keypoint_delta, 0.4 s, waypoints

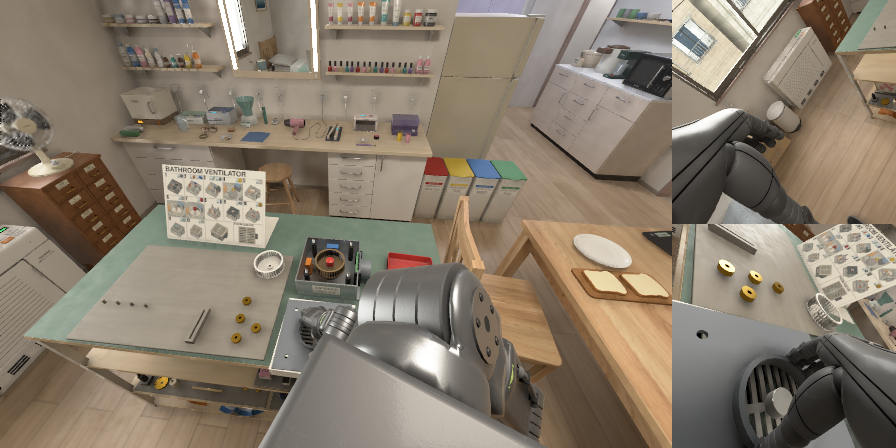R -62 702 325, -2 100 2, -68 -3 73, 81, tips 11 -14 102, 18 91 103, 3 91 105, -11 88 102, -23 84 88. L -487 336 -297, 0 100 0, 89 0 -46, 81, tips 13 10 103, 18 -89 104, 3 -90 105, -11 -90 102, -24 -88 86. Base. Head -62 42. Camera 757, 0 67 74, 100 0 0

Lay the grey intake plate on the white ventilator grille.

R500502500501500499501500500t499489493i500510493m500513491r500512495l500512492 L500500501499500499499500499 B500500500 E501500
